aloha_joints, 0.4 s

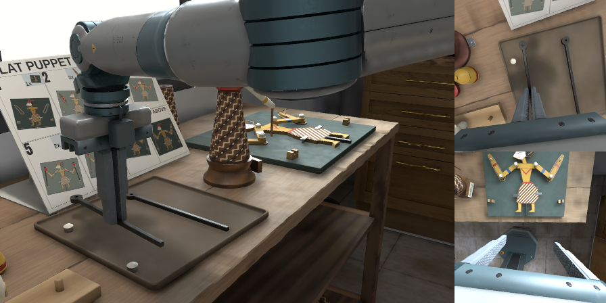R joints 107 33 -79 128 -67 97 -82, 416 -112 286, 0 0 -100, 0 -100 0, 128. L joints 67 77 -72 87 85 -85 7, 532 632 52, 1 0 -100, -3 -100 0, 7. Torso joints 615. Base. Camera -27 1003 365, 62 -72 -31, -75 -66 0
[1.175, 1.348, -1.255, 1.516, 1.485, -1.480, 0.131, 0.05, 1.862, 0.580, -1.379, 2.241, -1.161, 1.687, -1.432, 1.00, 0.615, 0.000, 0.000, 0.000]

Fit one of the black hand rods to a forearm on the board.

[1.194, 1.468, -1.220, 1.800, 1.530, -1.544, -0.007, 0.00, 1.862, 0.580, -1.379, 2.241, -1.161, 1.687, -1.432, 1.00, 0.615, 0.000, 0.000, 0.000]
